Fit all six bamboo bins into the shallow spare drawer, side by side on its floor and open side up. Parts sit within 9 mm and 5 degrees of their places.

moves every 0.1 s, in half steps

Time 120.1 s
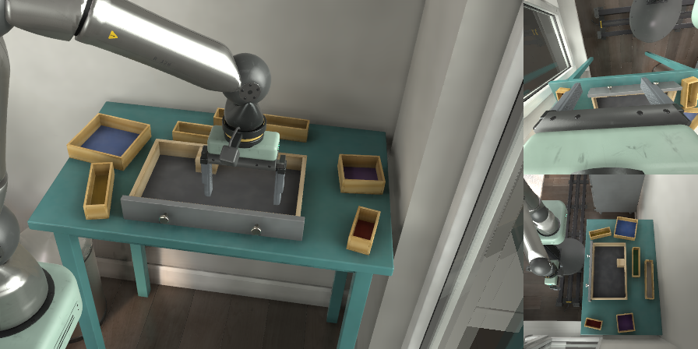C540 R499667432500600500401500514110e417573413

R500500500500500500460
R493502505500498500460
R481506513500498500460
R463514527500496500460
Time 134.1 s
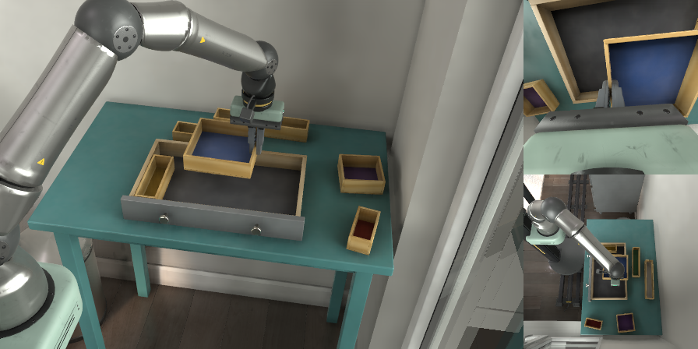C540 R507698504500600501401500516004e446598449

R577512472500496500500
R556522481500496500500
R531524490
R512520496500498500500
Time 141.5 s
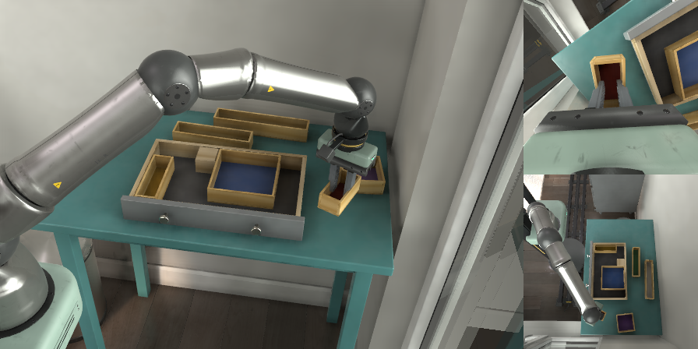C540 R547698474500600500417500556022e469615439

R409500548500532500500
R407500548498530502500
R407498548498530502500
R409498548500532500500
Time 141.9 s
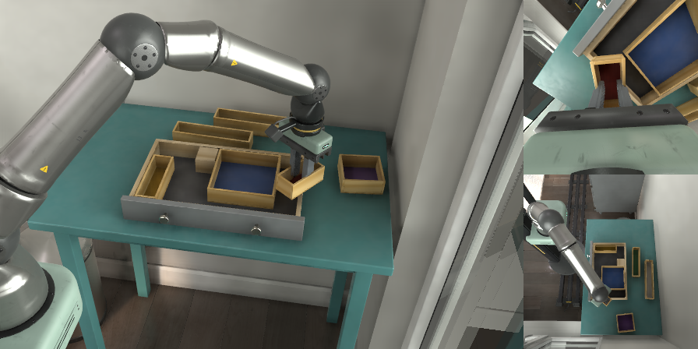C540 R526698484500600500433500574022e456603444

R409500548500532500500
R407500548500530502500
R407500548500530502500
R409498548500530500500
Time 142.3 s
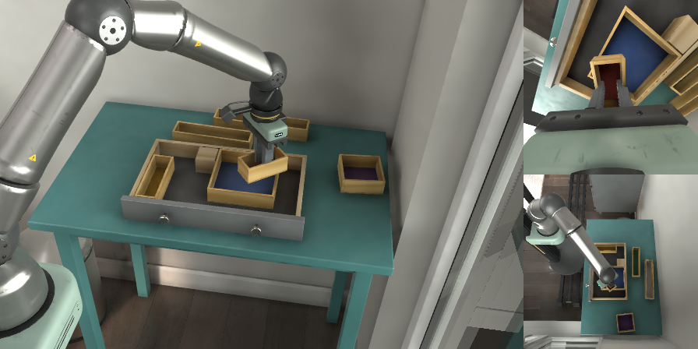C540 R506698495500600500453500588022e443596449

R409500548500530500500
R409500548500530500500
R407498548500532500500
R408498550500532502500
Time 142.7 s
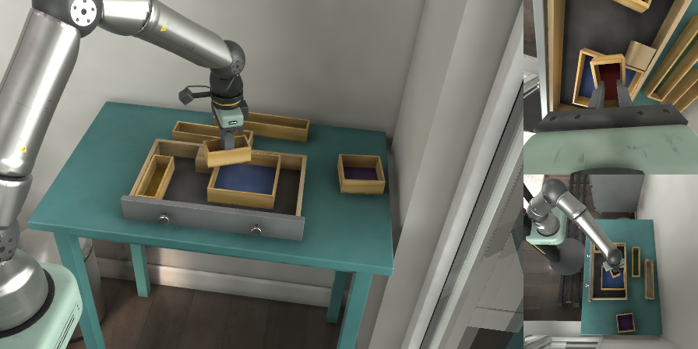C540 R488698505500600500472500596022e430592453

R407500548500530502500
R409502546500530500500
R411500548500530500500
R417502545500530500500
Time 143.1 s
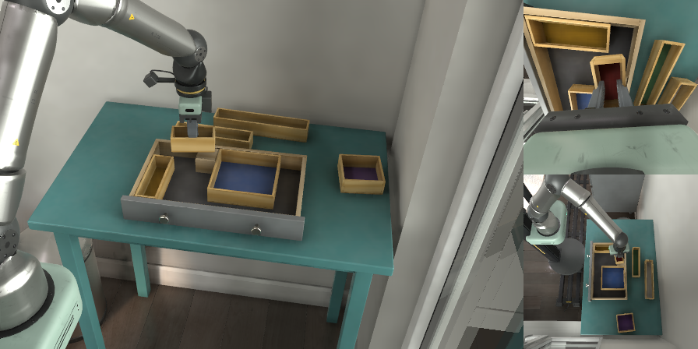C540 R466698516500600500499500600022e419590457

R434512535500528500500
R453522524500524500500
R476524513500514502500
R491520505
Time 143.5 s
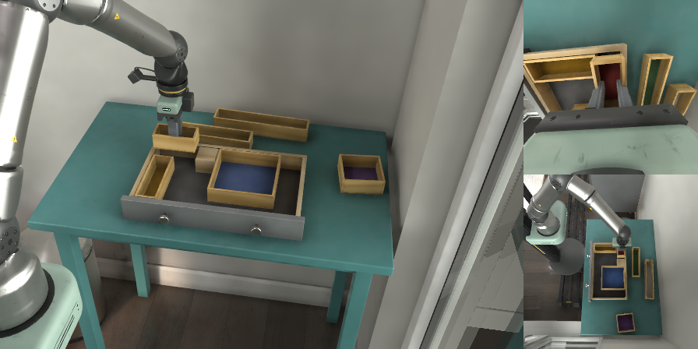C540 R457703521500600500513500599022e414591461

R500510500500502500500
hold
R500500500
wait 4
R498502500500498500500
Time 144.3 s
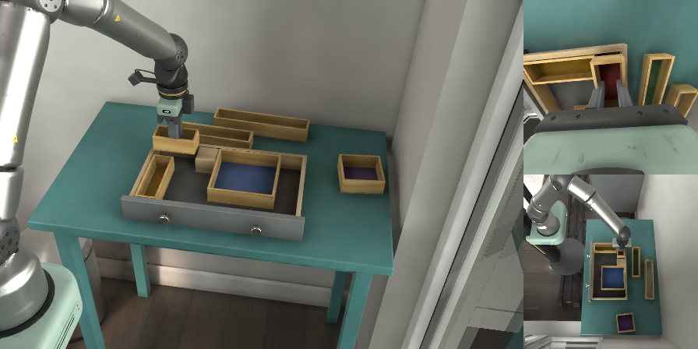C540 R457704521500600500514500599022e414592462

R498506500
R498508500
R500508500
R500512500
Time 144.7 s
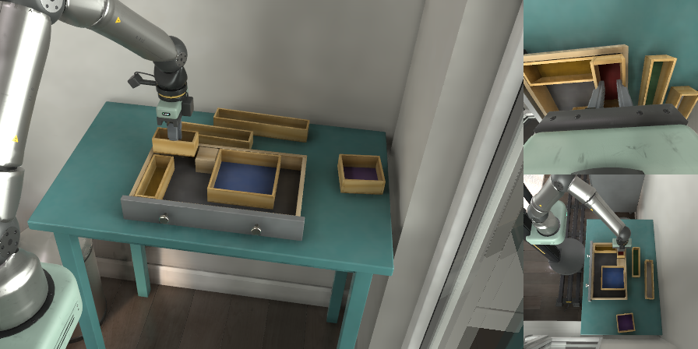C540 R456706521500600500513500599022e414592462

R500518500
R500524500
R502528500
R502530500
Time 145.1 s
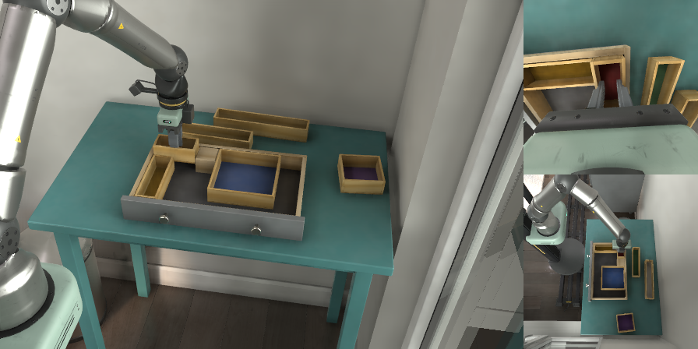C540 R457711521500600500513500599022e415595465

R500528500
R498522500
R500516500
R500512500
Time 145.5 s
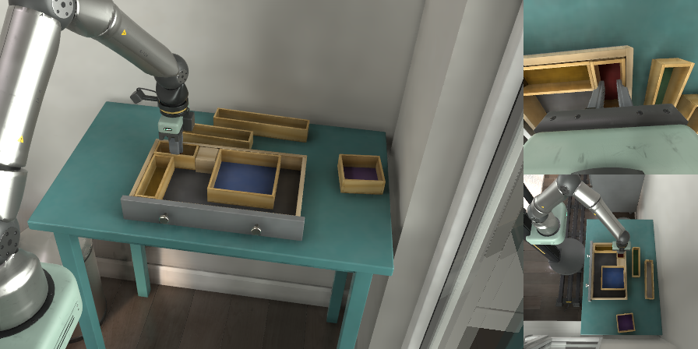C540 R457716521500600500513500599022e416597467

R500508500
hold
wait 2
R500500500498500500485
R500496500
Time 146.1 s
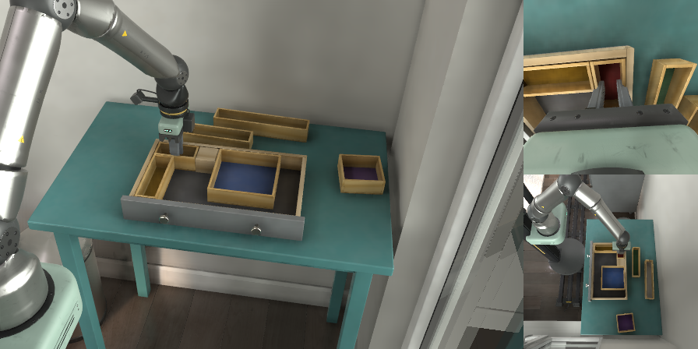C540 R457716521500600499513501599010e416598467

R498482500
R500466500
R507446505502500498500
R516432512499500496500
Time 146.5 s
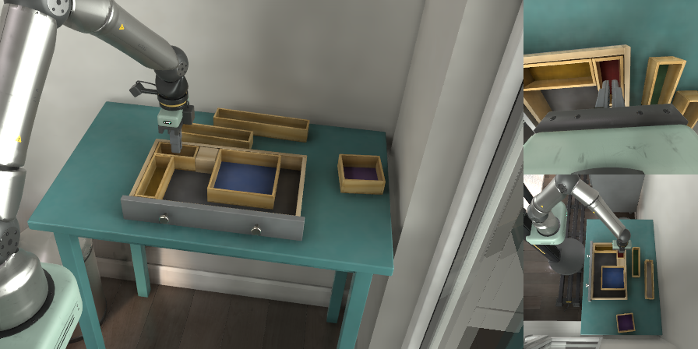C540 R457709522501600500513500599004e415594464

R536448528499500490500
R559474547498502484500
R574492561495502480500
R583498568495502480500
